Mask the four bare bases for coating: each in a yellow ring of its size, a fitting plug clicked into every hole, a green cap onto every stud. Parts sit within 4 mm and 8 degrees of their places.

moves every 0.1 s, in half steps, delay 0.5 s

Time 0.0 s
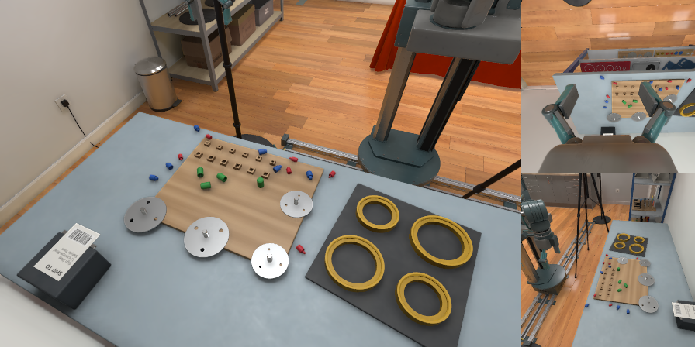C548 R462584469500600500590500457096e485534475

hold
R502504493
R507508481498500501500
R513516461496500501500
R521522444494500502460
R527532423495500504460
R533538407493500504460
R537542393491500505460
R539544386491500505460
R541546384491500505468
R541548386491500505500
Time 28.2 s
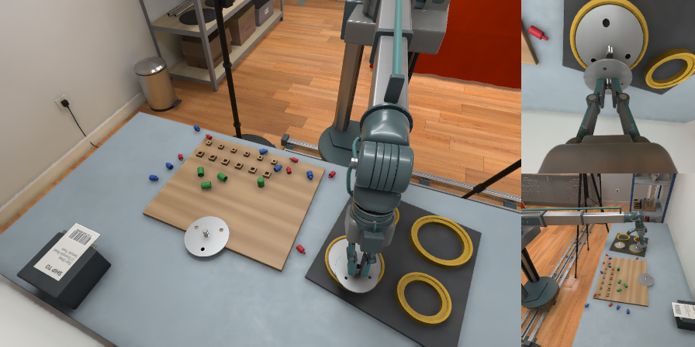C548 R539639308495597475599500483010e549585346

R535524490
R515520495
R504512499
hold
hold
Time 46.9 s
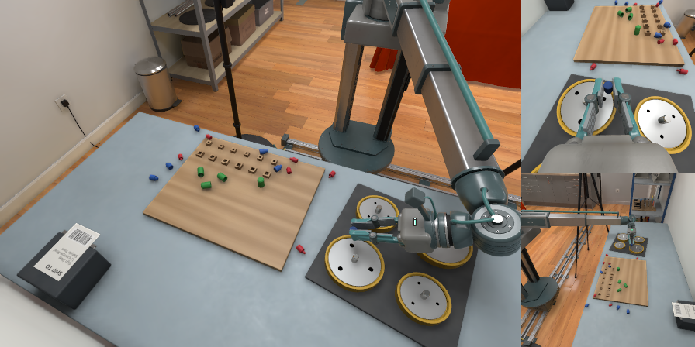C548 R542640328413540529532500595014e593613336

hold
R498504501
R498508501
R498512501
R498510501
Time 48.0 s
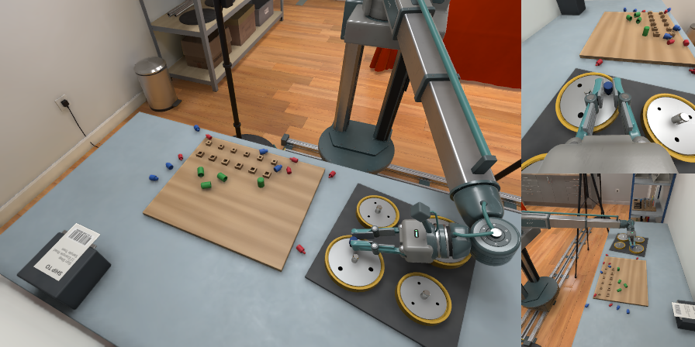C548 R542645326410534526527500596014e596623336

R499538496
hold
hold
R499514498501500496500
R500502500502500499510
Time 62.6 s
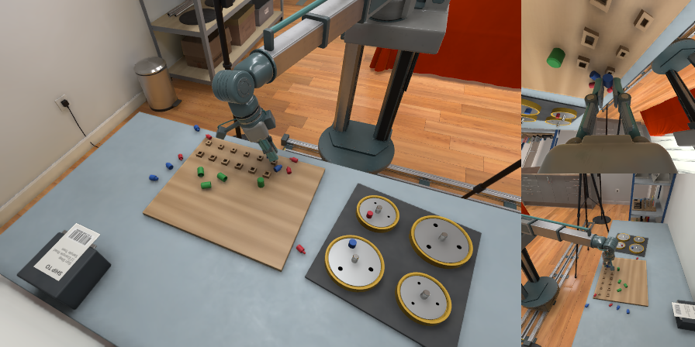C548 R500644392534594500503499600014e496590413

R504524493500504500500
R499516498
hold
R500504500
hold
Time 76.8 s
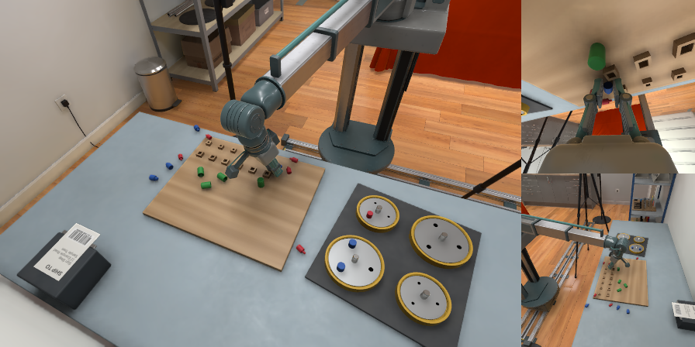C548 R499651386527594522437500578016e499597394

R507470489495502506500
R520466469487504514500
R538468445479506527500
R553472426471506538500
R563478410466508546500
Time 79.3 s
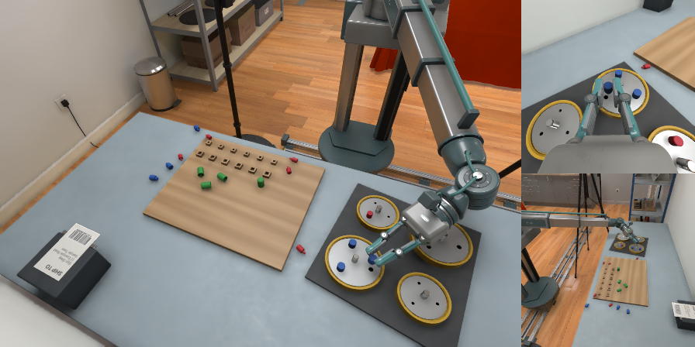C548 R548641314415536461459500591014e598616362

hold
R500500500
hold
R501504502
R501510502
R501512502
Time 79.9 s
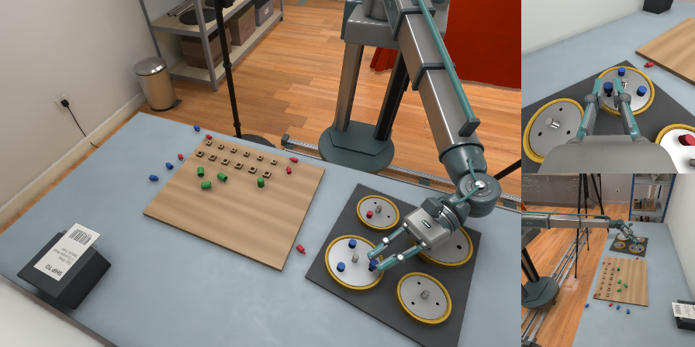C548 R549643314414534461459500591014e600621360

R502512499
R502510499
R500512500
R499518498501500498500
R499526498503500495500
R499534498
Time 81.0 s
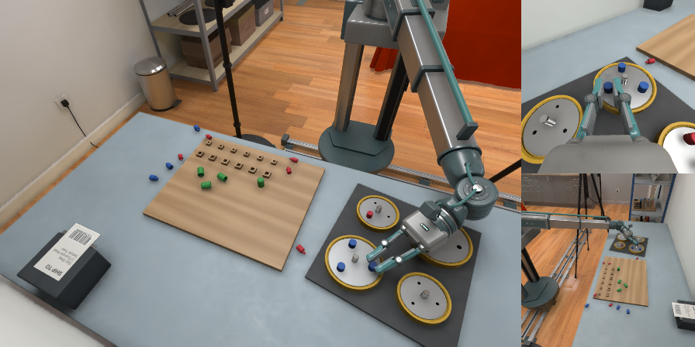C548 R549647314414534461459500591014e600623360

R500502500500500500510
R500500500500500500505
hold
hold
hold
R500500500
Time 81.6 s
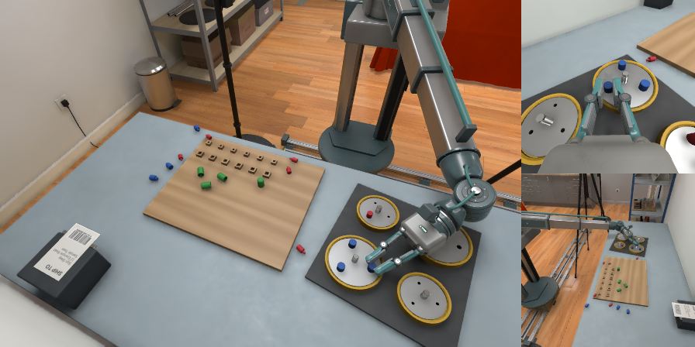C548 R549648314414534461459500591014e600625360

hold
hold
hold
R500486500
R498470501
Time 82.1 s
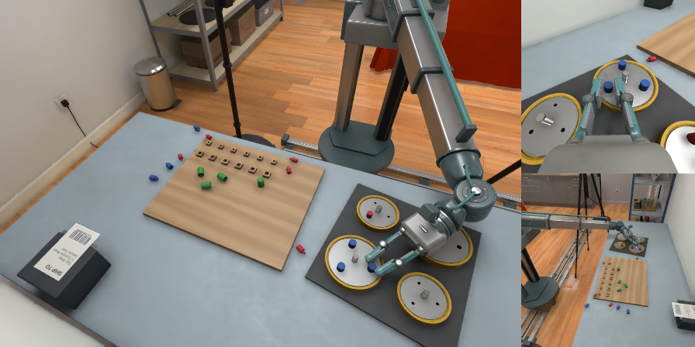C548 R549648314414534461459500591020e600625360

R492452507
R477444515501504496505
R446454530503510491500
R416470548506514486500
R393490561507518481500
R384496566508518479500
R384502566506518477500
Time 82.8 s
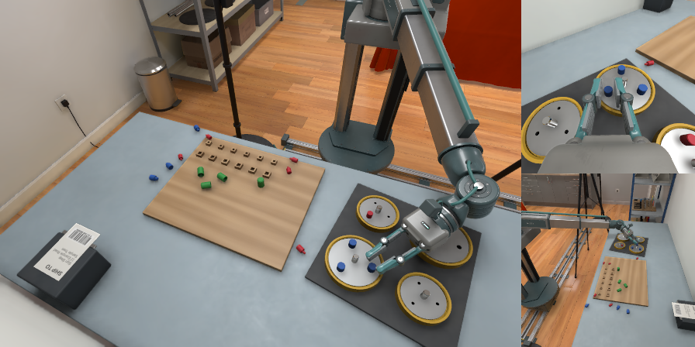C548 R548644314414534461459500591020e599620361

R384504566506520477500
R384504566506520479500
R384504566506520479500
R384506566504520478500
R384506566504520478500
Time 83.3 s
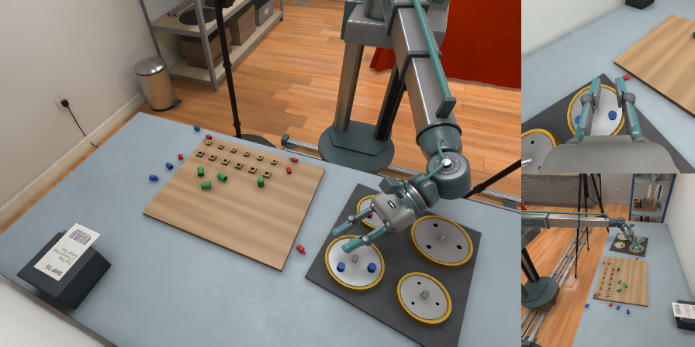C548 R530637324415545472469500595025e583609365

R384504566502520479500
R386504565502518479500
R386504565502518479500
R384506566502518479500
R384506566500520479500
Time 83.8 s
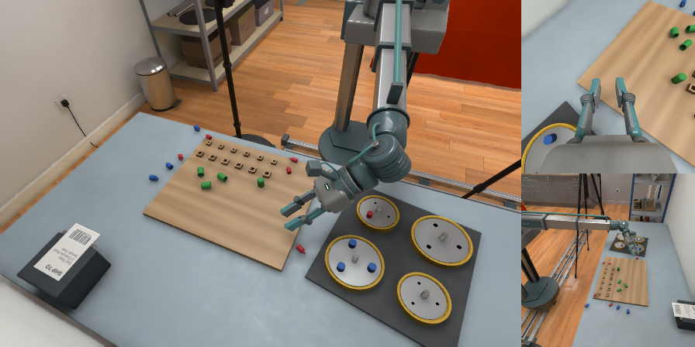C548 R504638339421560487483500599025e557603370

R386506565500520477500
R386504565498520478500
R386504565498518478500
R386504565498518480500
R386504565498518480500
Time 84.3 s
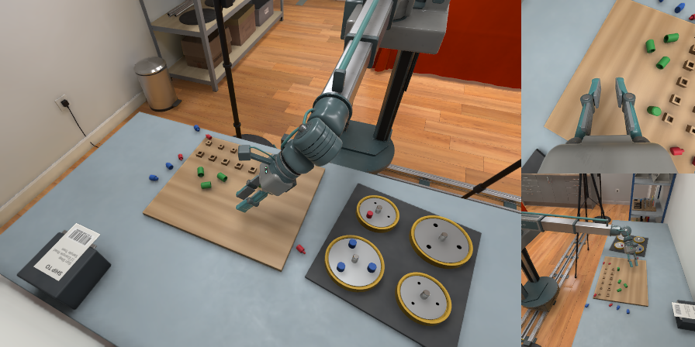C548 R478639354432573499498500600025e528597377

R386506565496518480500
R386508565496520478500
R388512564496518478500
R393514561496518480500
R409520552495514485500
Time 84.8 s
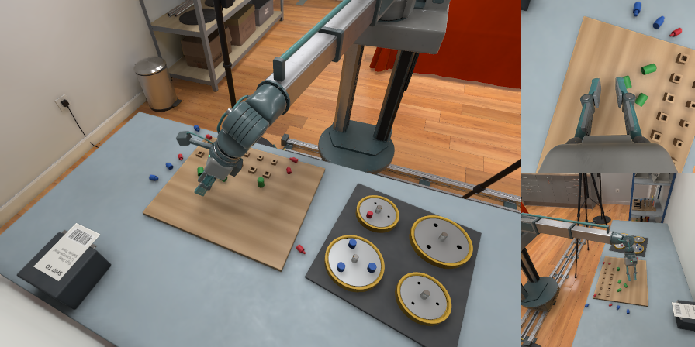C548 R452640368445584507513500599025e497593385

R427526542496512487500
R454530526498508492500
R473530516499504496500
R491520505
hold
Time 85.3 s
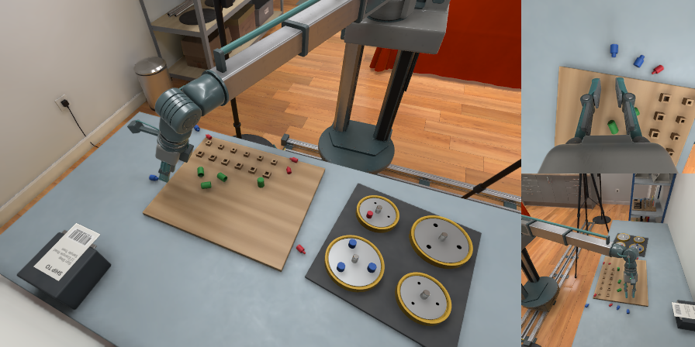C548 R427642383461591511527500596025e466591395

hold
R500500500
hold
hold
R498500501
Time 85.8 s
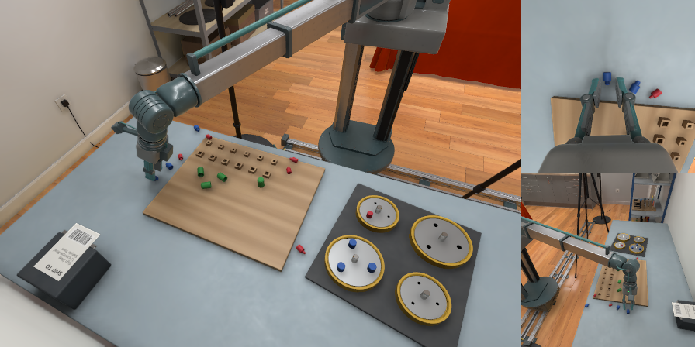C548 R416648388467594511532500595025e453595399

R496502499
R494504500
R493506498
R496512499
R498518499
R500522500
R500520500
R500516500
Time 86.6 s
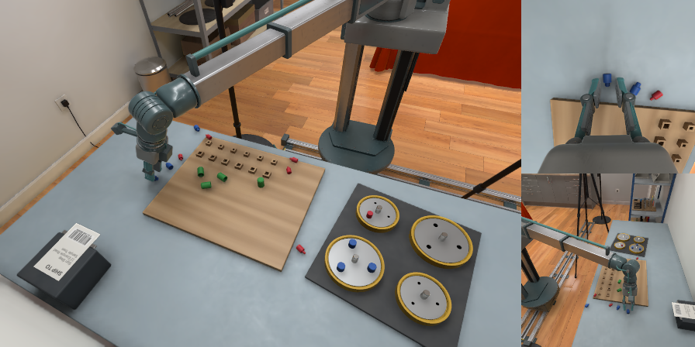C548 R416649388467594511532500595025e452595399

R500510500
R500506500
hold
hold
hold
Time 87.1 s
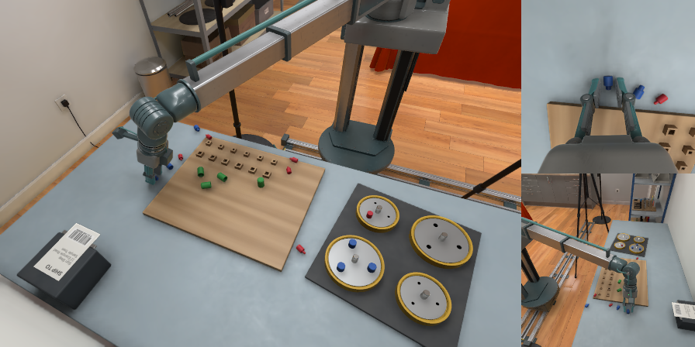C548 R415652388467594511532500595025e452598399

R500500500500500500475
hold
hold
hold
hold
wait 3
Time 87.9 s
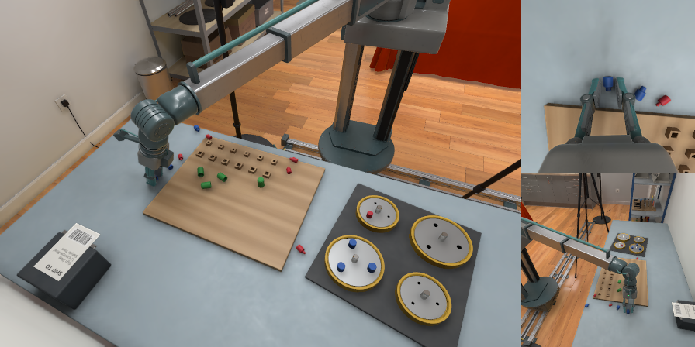C548 R415654388467594511532500595025e452600399

R500494500
R502480499
R512462499
R527448494
R554446486
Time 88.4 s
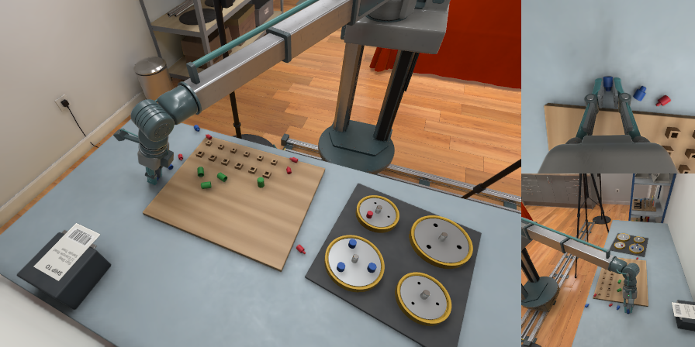C548 R415654388467594511532500595014e452600399

R585454477
R610470472
R624482469
R628490468
R628496468
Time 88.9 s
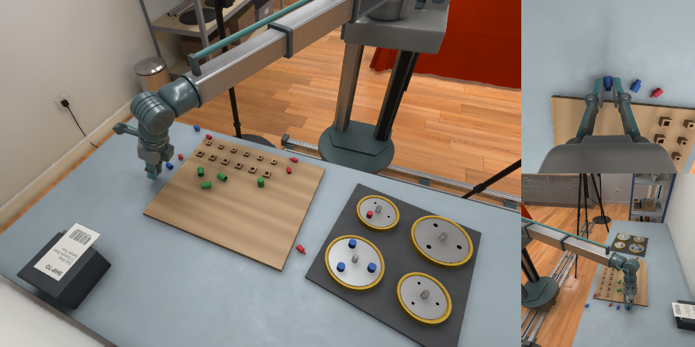C548 R418647388467594511532500595014e454595399

R628500468
R628500468
R628500468
R630500466
R630500466
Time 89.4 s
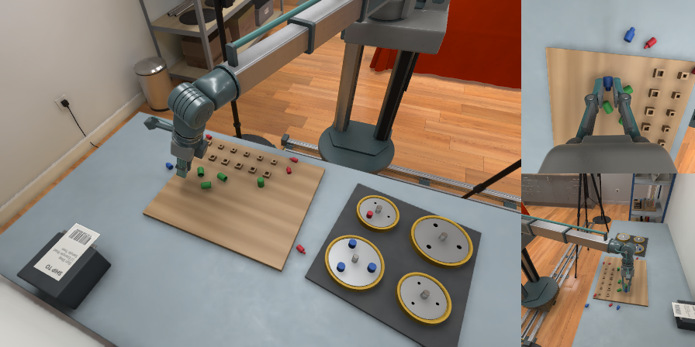C548 R443641381467594511532500595014e476589395

R630500468
R628500468
R628502468
R626506467
R623512470
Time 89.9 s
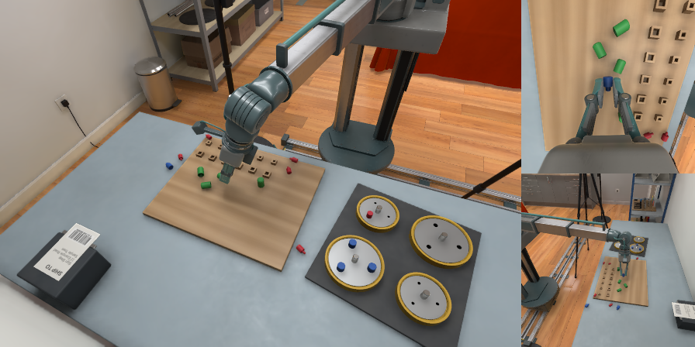C548 R472641374467594511532500595014e502589389

R607520475
R587530478
R560534484
R535536490499500498500
R513530496
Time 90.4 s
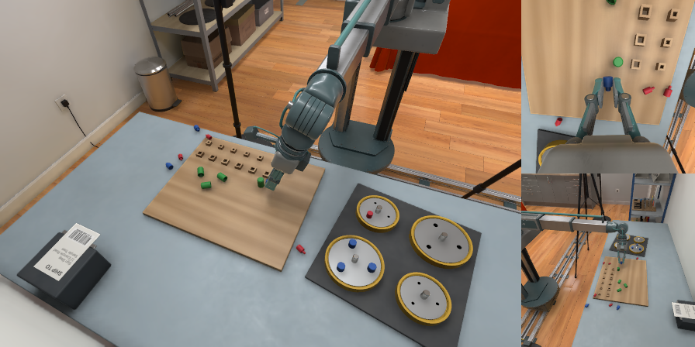C548 R501642367467594511532500595014e529589384

R504522499
R500512500
R500506500
hold
hold
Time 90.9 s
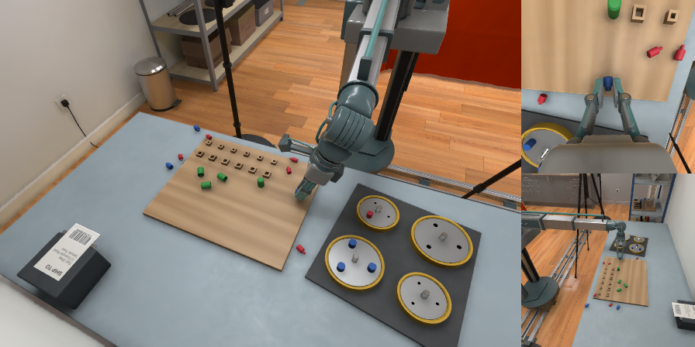C548 R517649363467594511532500595014e545594380

hold
R500500500500500500513
hold
hold
hold
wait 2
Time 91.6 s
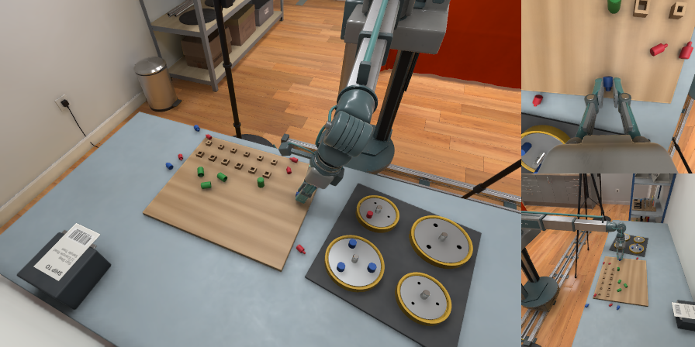C548 R517651363468594511532500595014e545597380

hold
hold
R500488500
R500476500499500498500
R496468501496500487500
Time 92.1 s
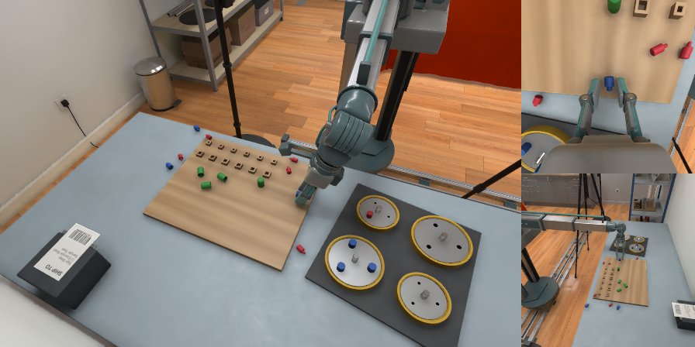C548 R517651363468594511532500595028e545597380

R495470504490500474500
R489478505485500456500
R489486505482500445500
R487492504479500437500
R487496504477500436500
R487500504477500438500
R488504503479502442500
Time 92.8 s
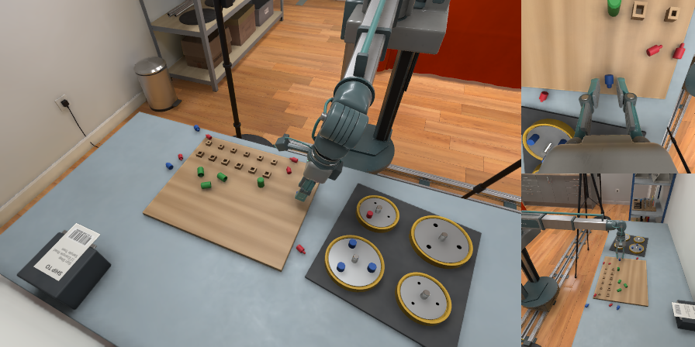C548 R516646363474596509532500595028e541591381

R490510503483500449500
R490518503485500456500
R495524504490500472500
R498524501495500485500
R501520502498500494500
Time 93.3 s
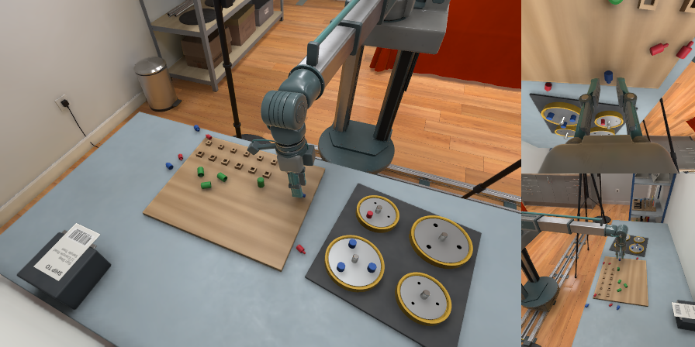C548 R514644364519598493532500595028e516589389

R500516500
hold
R500504500
hold
hold
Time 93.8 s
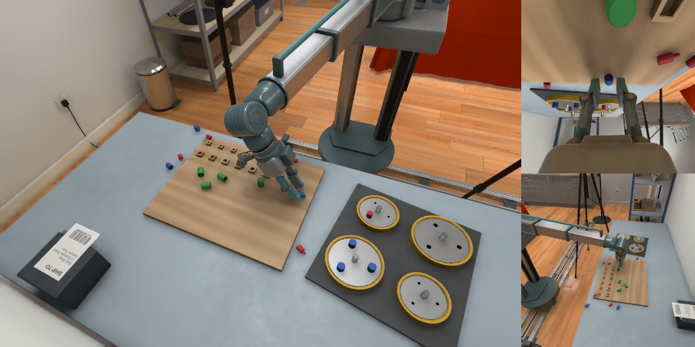C548 R512648365546587484533500595028e500598394

R500502500
R501502502
hold
R499502502500500500472
hold
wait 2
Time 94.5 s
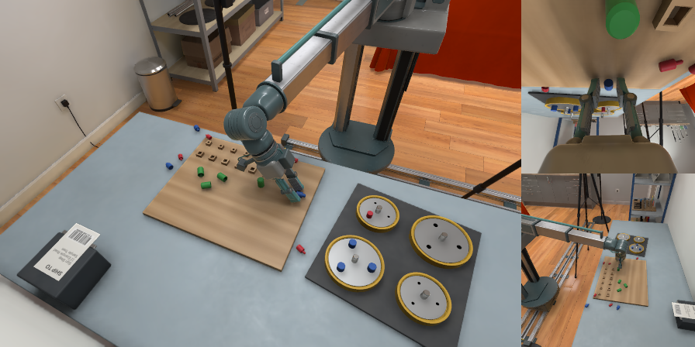C548 R512650365547587484532500595028e500600394

hold
hold
hold
hold
R501498498
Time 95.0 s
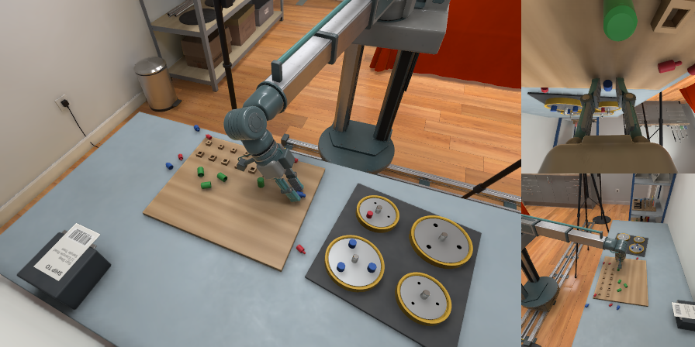C548 R512651365547587484532500595021e500600395

R501488498
R503472497501500502500
R517458493502500508500
R537452483505500517500
R564456469511498530500
R587462456515498544500
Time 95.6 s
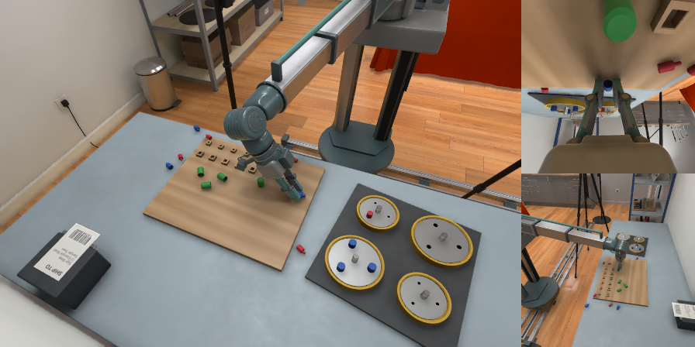C548 R512651365547587484533500595015e500600395

R601472447517498551500
R606478444518498553500
R609486445518498553500
R609490445518498553500
R609492445516498556500
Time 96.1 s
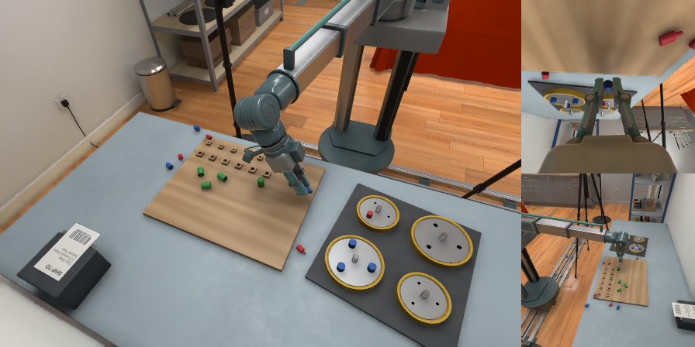C548 R518642362539591487532500595015e509591391

R608492443516498556500
R608494443516498556500
R610494442518498555500
R611494444518498555500
R611496444516498556500
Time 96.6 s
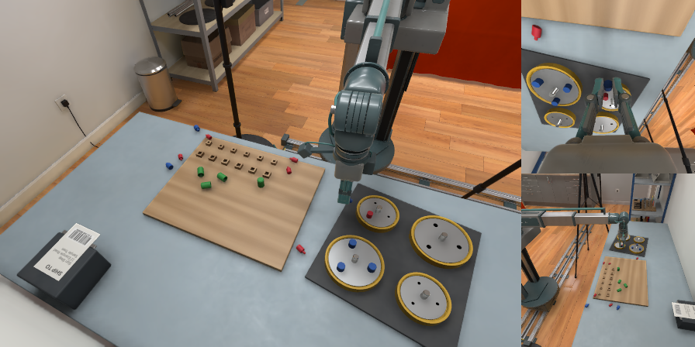C548 R541638351500600500531500595015e550582374

R609498445516498556500
R609500445516498556500
R606504444516498554500
R603510447515498552500
R583520457512498542500
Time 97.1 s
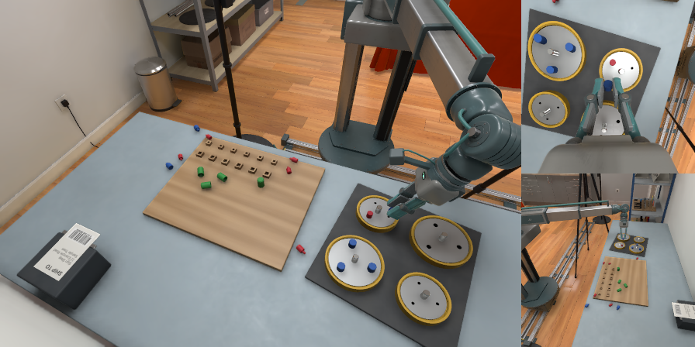C548 R566636338458590513529500596015e593586355

R562530469510498533500
R533534484
R515534494502500508500
R502522499
hold
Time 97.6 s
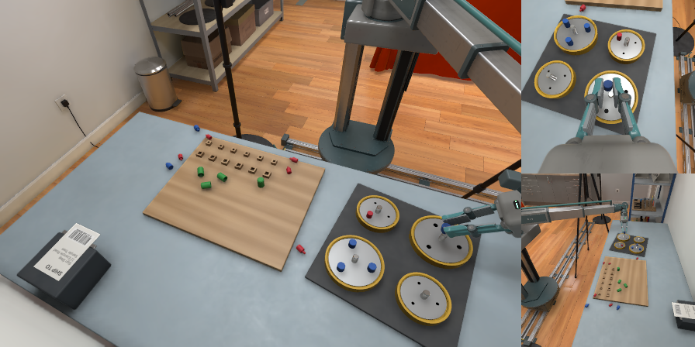C548 R590637326425563521528500596015e631600338

hold
hold
R501506502
R501512502
R502514501
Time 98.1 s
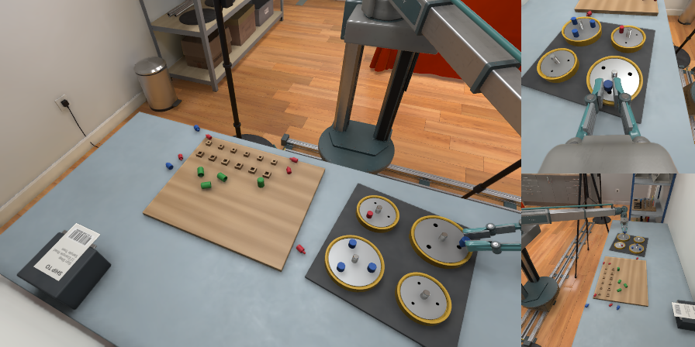C548 R598643322416550523527500596015e643613333

R502512501
R500510500
R500512500
R499518498499500498500
R499526498499500496500
R499534496498500494500
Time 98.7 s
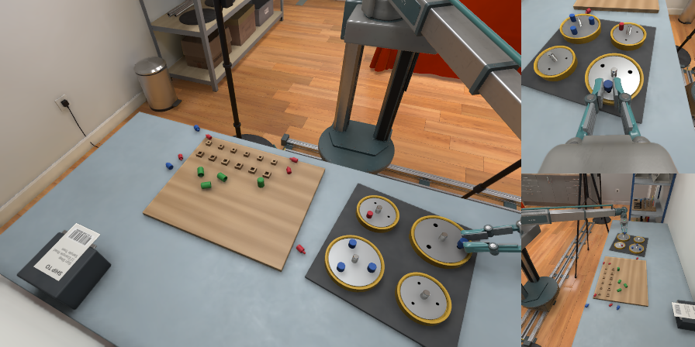C548 R598645322417550523527500596015e643614333

R499540496500500492500
hold
hold
R499532498
hold
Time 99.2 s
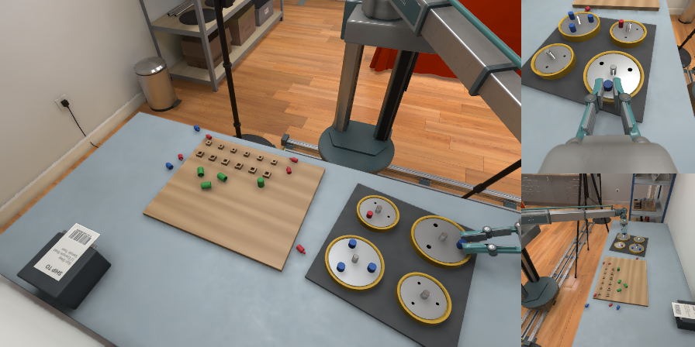C548 R598647322416550523527501596015e643616333

hold
R499518498501500496500
R500504500501500498510
R500502500500500500505
hold
R499498502499500498500
hold
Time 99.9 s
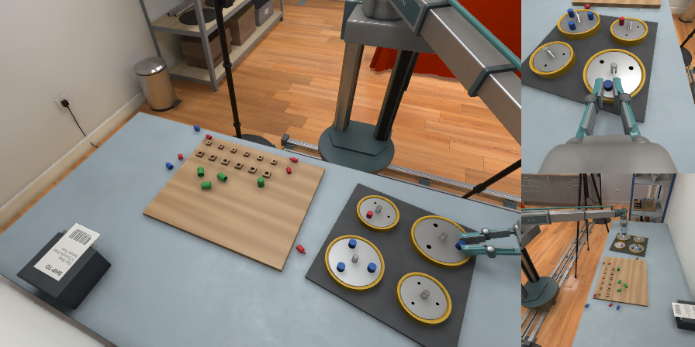C548 R598648322416550523527501596015e643617333

hold
hold
hold
R499486498
R498472499
